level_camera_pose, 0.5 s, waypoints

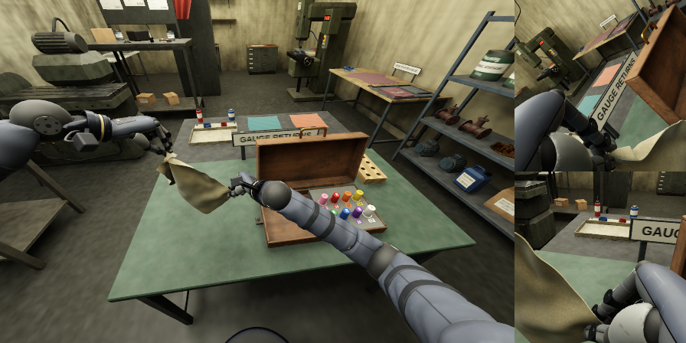R -92 453 396, -63 77 10, -5 -17 98, 0, tips 15 38 126, 21 49 125, 4 52 127, -13 47 122, -27 49 110. L -260 282 407, 25 93 28, -59 37 -72, 0, tips 14 -36 125, 23 -49 125, 7 -50 125, -10 -43 56, -22 -42 51. Base. Head 0 42. Camera 682, 0 67 74, 100 0 0
R477613349437577510495483598000t500500500i500500500m500500500r500500500l500500500 L435570352525593528441537428000t500500500i500500500m500500500r500500500l500500500 B500500500 E500500

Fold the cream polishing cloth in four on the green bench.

R484597352461591515483477596000t500517494i498492497m501494497 L428577348514594530462534414000t502483494i498507498m499505497r500501500l501501500 E501500
